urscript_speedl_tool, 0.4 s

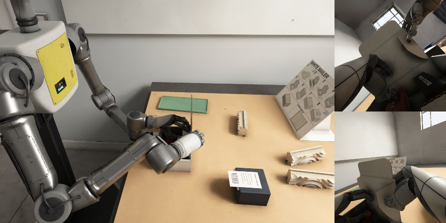R 79 635 738, 7 60 79, 92 -35 18, 24, tips 15 31 134, 25 71 135, 7 70 135, -11 67 131. L 57 720 863, 74 67 -6, -67 74 6, 46, tips 15 -24 130, 25 -85 136, 7 -86 135, -11 -86 132. Base. Camera 805, -1 56 83, 100 2 0

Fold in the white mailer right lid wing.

speedl(in_tool([-0.001, 0.004, 0.004, 0.00, 0.00, 0.12]), a=5) # right
rq_move(250) # right
set_thumb([-0.001, 0.009, -0.002]) # right
set_index([-0.002, -0.006, -0.003]) # right
set_middle([0.000, -0.005, 0.000]) # right
set_ring([0.000, 0.000, 0.000]) # right
speedl(in_tool([0.000, 0.000, 0.000, 0.00, 0.00, 0.00]), a=5) # left
rq_move(94) # left
set_thumb([0.000, 0.000, 0.000]) # left
set_index([0.000, 0.000, 0.000]) # left
set_middle([0.000, 0.000, 0.000]) # left
set_ring([0.000, 0.000, 0.000]) # left
set_base([0.000, 0.000, 0.000])
